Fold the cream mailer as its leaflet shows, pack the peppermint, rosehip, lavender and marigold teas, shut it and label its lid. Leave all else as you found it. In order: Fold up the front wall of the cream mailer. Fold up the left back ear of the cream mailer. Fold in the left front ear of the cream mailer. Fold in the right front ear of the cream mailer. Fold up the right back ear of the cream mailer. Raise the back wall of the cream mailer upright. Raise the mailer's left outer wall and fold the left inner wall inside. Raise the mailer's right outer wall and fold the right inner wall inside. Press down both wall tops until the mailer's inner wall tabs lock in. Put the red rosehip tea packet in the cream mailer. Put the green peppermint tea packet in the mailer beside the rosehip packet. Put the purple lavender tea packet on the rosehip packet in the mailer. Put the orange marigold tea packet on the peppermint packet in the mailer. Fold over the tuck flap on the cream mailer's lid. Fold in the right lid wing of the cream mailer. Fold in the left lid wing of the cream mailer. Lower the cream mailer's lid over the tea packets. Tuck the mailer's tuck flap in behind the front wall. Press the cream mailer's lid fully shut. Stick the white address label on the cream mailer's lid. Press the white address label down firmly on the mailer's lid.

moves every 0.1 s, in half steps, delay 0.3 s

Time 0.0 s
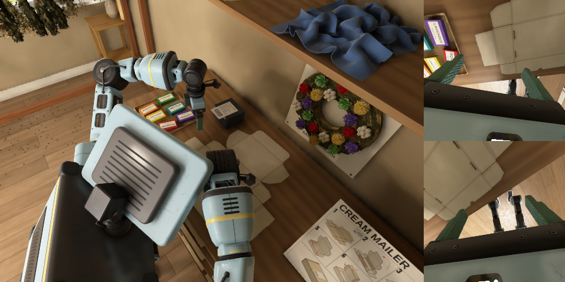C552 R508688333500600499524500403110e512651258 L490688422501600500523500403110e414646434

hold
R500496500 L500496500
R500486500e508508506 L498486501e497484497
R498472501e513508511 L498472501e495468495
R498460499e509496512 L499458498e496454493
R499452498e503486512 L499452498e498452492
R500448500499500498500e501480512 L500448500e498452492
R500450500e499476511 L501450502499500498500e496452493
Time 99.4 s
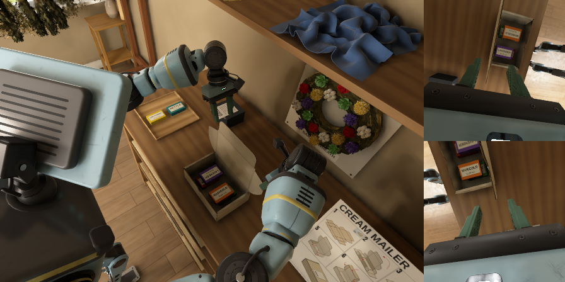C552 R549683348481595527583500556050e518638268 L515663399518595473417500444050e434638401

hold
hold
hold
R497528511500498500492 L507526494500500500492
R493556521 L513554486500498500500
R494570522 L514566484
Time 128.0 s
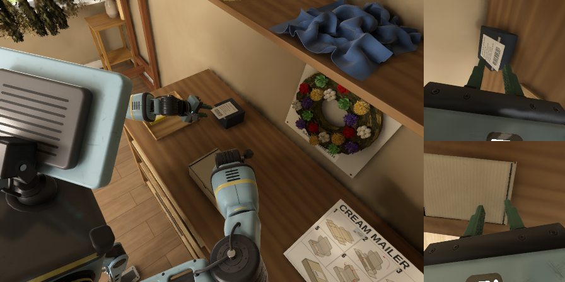C552 R526709358513597519585499448038e516635275 L502709454573553543454585473034e386689430

R531496483
hold
R498500501500500500500
hold
L502500499500500500497
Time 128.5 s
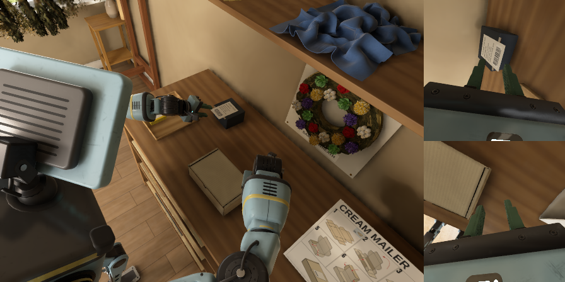C552 R542705349503599514597500477038e518640268 L502708454573553543454585473034e386689430

L508518508
L521544523500498500493
L529558531
L535550530
L534532526
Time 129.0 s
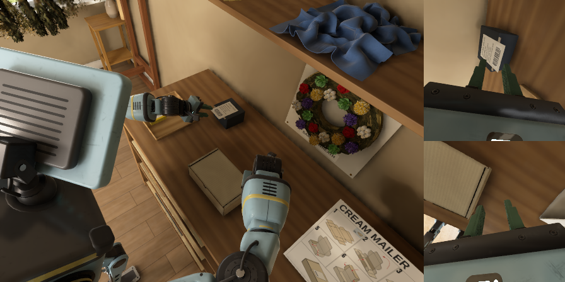C552 R542705349503599514597501477038e518640268 L503709455573553543454585473031e386689429

L533516524
L525506516
L512500507
L501500502
L498500501500498500476
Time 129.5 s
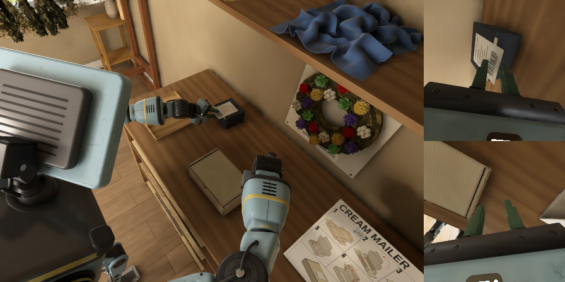C552 R542705349503599514597500477038e518640268 L512721463572553544454584472024e396691425

hold
hold
hold
hold
L500504500
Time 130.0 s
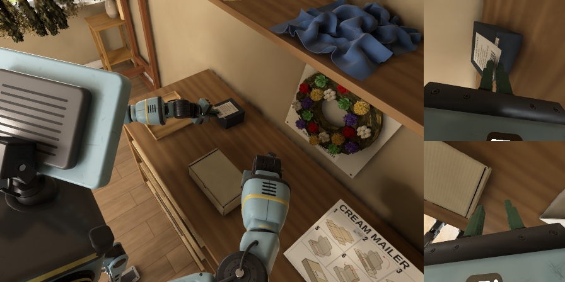C552 R542705349503599514597500477038e518640268 L513720463572553545455585472004e398691424

L502490499
L502478499
L502466499
L505454503
R500500500 L507452504
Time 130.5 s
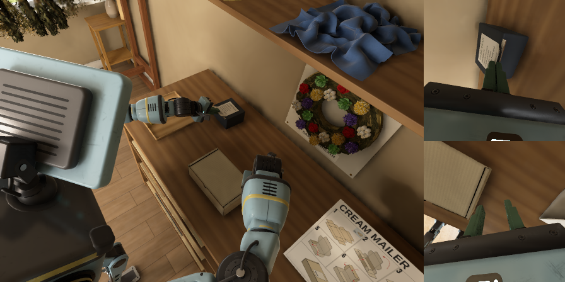C552 R542706349503599514597501477038e518640268 L514718464572552545456585472000e398690425

L505450503
L502446499
L495442497
L490438492
L488454495e489478513
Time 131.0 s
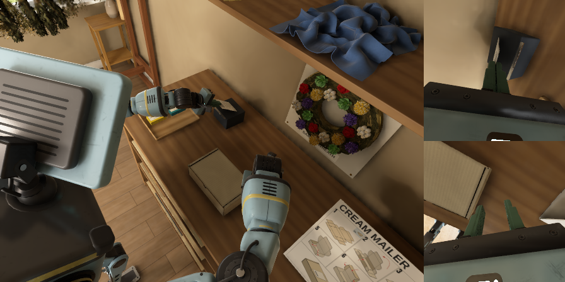C552 R542706349503599514597501477038e518640268 L515705464572553545454585472000e400685426

L493480498
hold
hold
L500502494
L503504456
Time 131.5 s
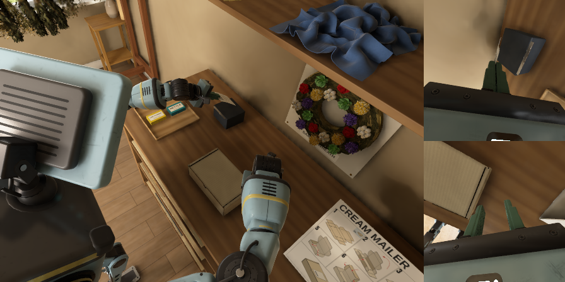C552 R542706349503599514597501477038e518640268 L513694463572553545454585472000e398680429

L504504414500498500500
L504504393500496500500
L503504389
L504506391500496500500
L502506394
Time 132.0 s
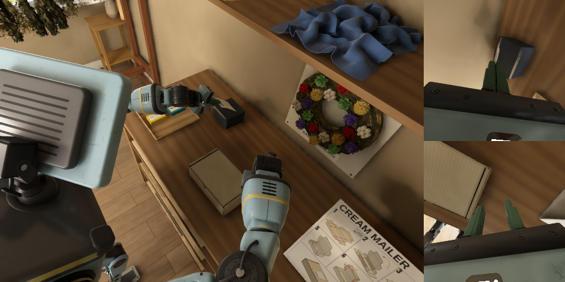C552 R542706349503599514597501477038e518640268 L513695451571553545455585472000e398682428

L503506389500498500500
L503506389500496500500
L504504391
L504506391500498500500e546510463
L502506394500496500500e547508458
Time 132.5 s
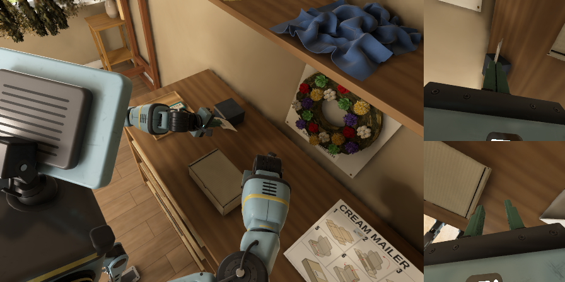C552 R542706349503599514597501477038e518640268 L514696422570553547456585470000e405688423

L502504394e549510451
L503506389500498500500e552512447
L504506391500498500500
L502504392500496500500
L502502400
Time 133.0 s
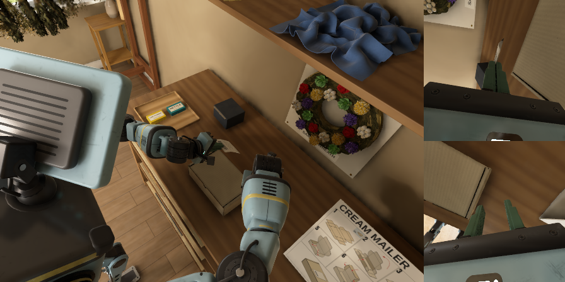C552 R542705349503599514597500477038e518640268 L514697396569553549457585469000e417691412

L502504437
hold
hold
L499500502500500500500
hold
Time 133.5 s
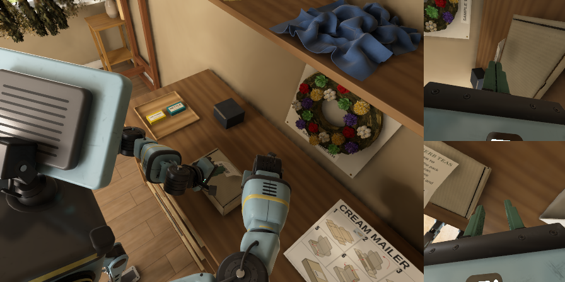C552 R542706349503599514597501477038e518640268 L515699369568553551457585468000e429694397

L500502500
L501518502
L499536502500498500500
L496542499
L492538494
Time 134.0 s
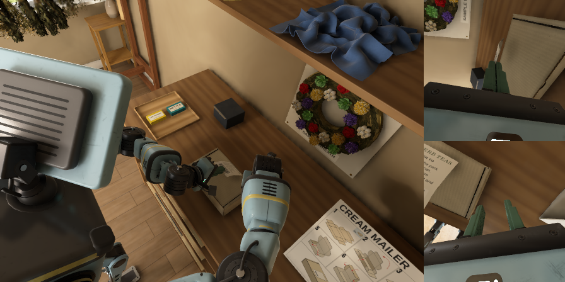C552 R542706349503599514597501477038e518640268 L515699370568553551458585468000e429694397

R498502507 L487536491
R492504517 L482536488
R485510535 L482540488
R477514554e487506553 L487540489
R471518568498498501500e479508568 L490540492
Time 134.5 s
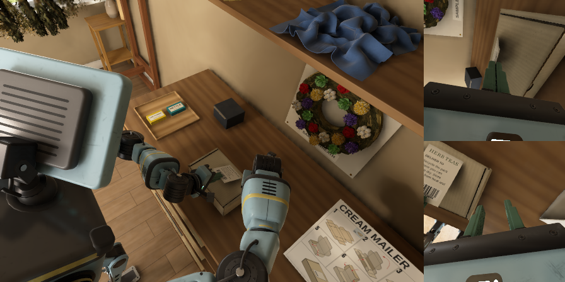C552 R542706350503599514597501477038e518640269 L513710369567553551458585468000e426699396

R467520575e474514573 L492536494
R464526574499498498500e474522571 L495522497
R464530568e472524566 L498508499
R466532559e472522557
R468538550
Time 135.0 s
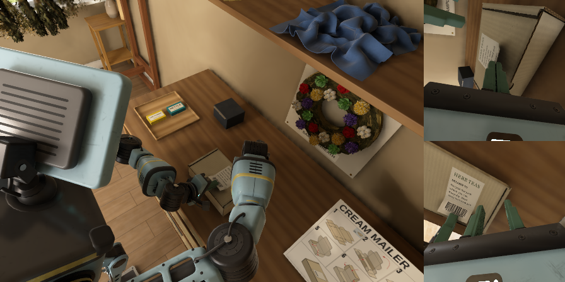C552 R534710366502599513598501478038e514643283 L510720366567553552458585468000e422704395

R475538536
R480532526
R489528513 L499502498501500502500
R495522505
R501514502
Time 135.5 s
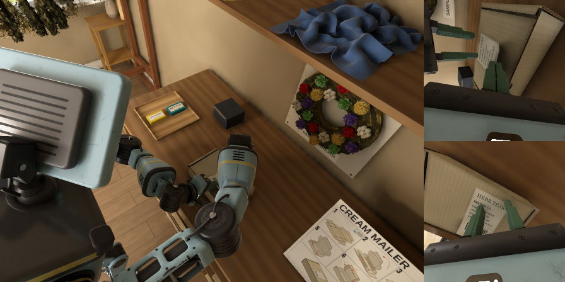C552 R526720380503599513598500479038e507650298 L510720366568553552458585468000e422704395

hold
hold
L499500498499500502514
R502506499 L498498499
L498492499
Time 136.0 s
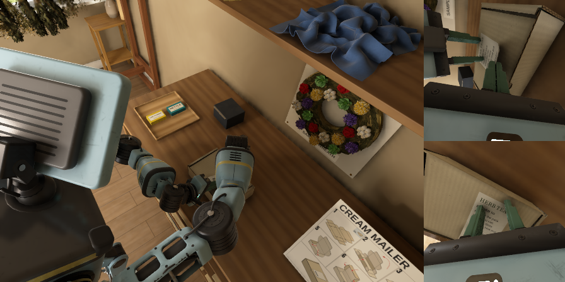C552 R525723381503599513598500479038e506653300 L510720366568552552458585468000e422704395

L497492497
L499492498
L498494499
L484496488
L469498477e499504498
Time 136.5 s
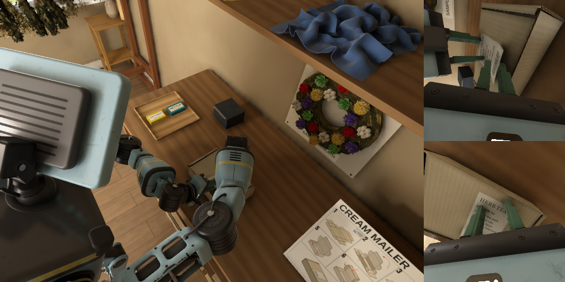C552 R525723381503599513598499479038e506653300 L509719366567553551458585468014e422704395

L461502469
L461504471
L465516472
L474526480
L490534492
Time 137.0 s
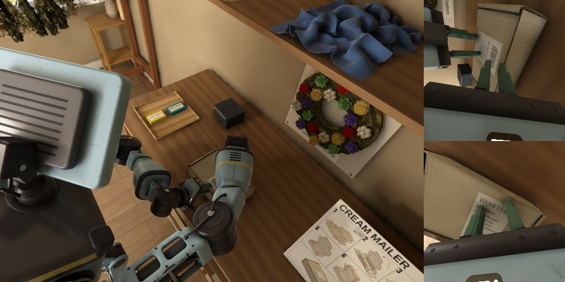C552 R525723381503599513598499479038e506653300 L503718362567553551458585468014e422705394

R499506498501502502500 L503536503
R490506492501520502500 L513530511
R476508482501538502500e510478485 L518522514500502500500
R467508476501544502500 L513510509
R463508471501544502500 L506506507
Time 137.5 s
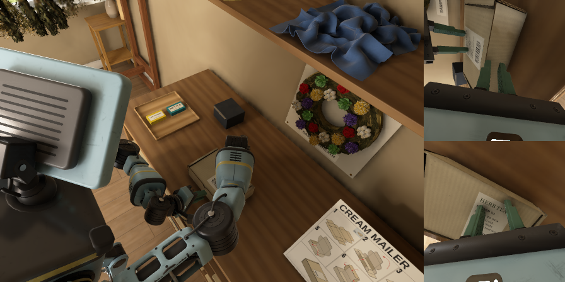C552 R525723381503599513597500476038e506653300 L498726358567553551457585468014e419709392

R463508469499538502500
R463508469499532502500
R459508470499524502500
R458506468499520502500
R456506468499516502500e504478484
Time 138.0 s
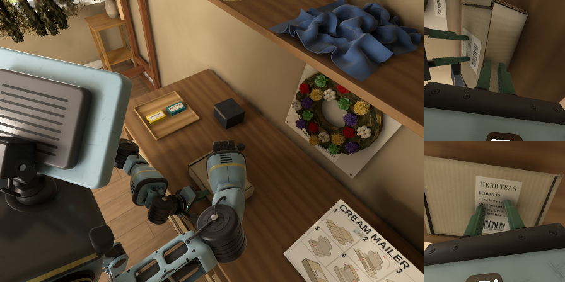C552 R517723375509599512582500443039e509646295 L500728359568553551457585468014e418710393

R464504473501514502492e503478487
R492490494e499488498
R526474518499504502492e496500507
R552474538499502502492e489510522 L500500500
R563482549
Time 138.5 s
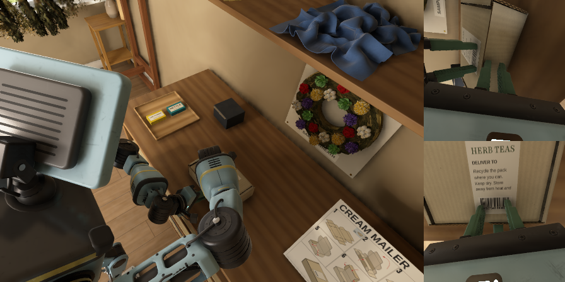C552 R508724367510599510572500431031e510640291 L500728360568553551457585468014e418709393

R565500549500500500492
R563508547
R549520534499500498494
R529526521
R501518502502500499497
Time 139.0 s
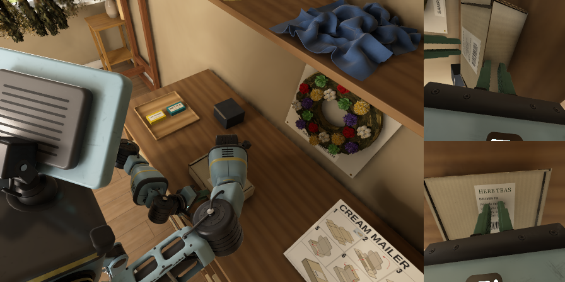C552 R522720379509599510572500430014e507645298 L500728360567553551457585468014e418710393

R474508482
R461506471e522470465
R456508466
R456508466
R456508466
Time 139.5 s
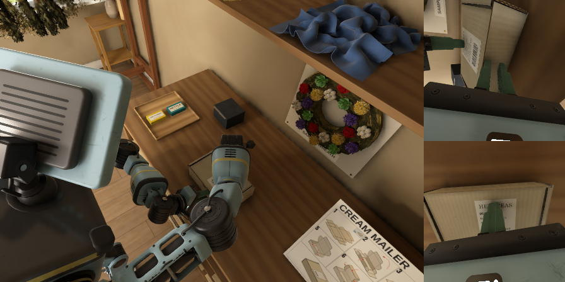C552 R524723380509599510571501430000e505650302 L500728359568553551457585468014e418710393

R456506466
R456506466e509478479
R456506466e506478484
R460500467498500501540 L497500503499500502540
R483470469501500502540 L470490512490500515540
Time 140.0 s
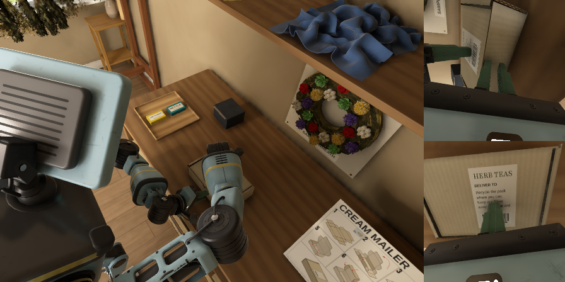C552 R513724372510599511572500430000e509644294 L500728359568553551457585468014e418710393

R513434470502502501540 L438480525479498529540e478492535
R535424460507506502540 L430472540474500534537
R544436442507508502540 L435468557474500534500
R555452429507508502500e521472407 L442466570476500533500
R561456426509508502500e517478402 L446462575478500533500e469466560
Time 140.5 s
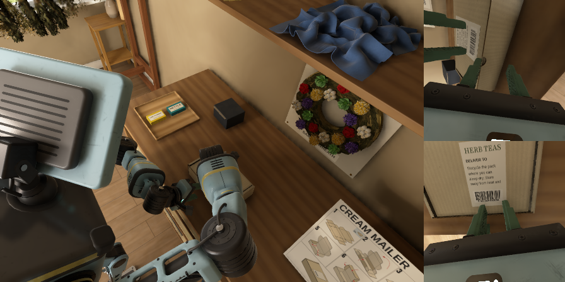C552 R509715363509599511571501429037e512636286 L492725363559567545447574460055e416709397

R564458423509510504500e514488397 L445458579475500532500e471440576
R563462421509510504500e510498400 L445460579475498532500e467422584
R563456421509510502500e502496400 L447454581477498531500e460408581
R557462427509508502500e499502413 L449460572479500530500e456412568
R537478453505506503500 L466474544486500518500e470444541
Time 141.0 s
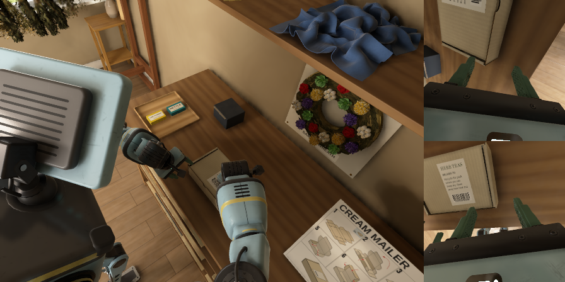C552 R523704346508598518565508425070e517630261 L478717380539588529430548448071e407701413

L488490516e489478513
L499502502499500502500
hold
R500500500
hold
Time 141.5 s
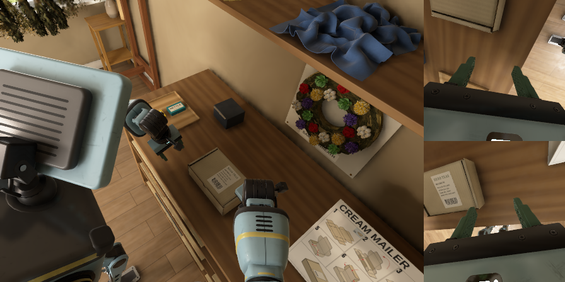C552 R535696331508597524560515421070e517630243 L468708394521597516423526442071e398684427

hold
hold
hold
hold
hold
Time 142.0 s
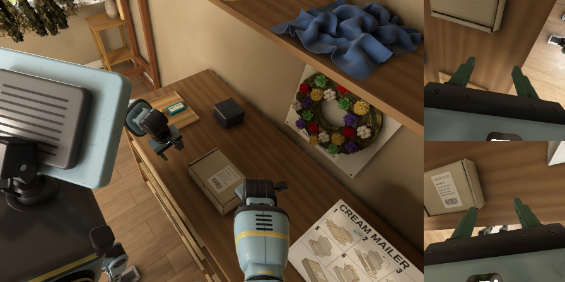C552 R535696331508597523560514421070e517630243 L468708394520597516423526442071e399684427

hold
hold
hold
hold
hold
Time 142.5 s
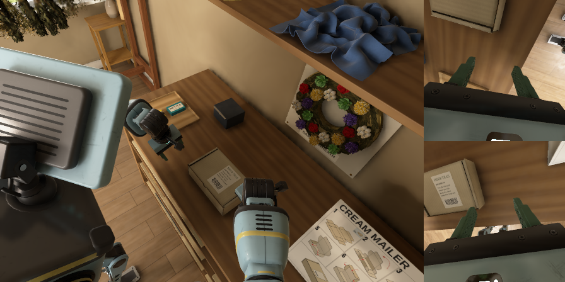C552 R535696331508597523560514421070e517630243 L468708394520597516423526442071e399684427

done
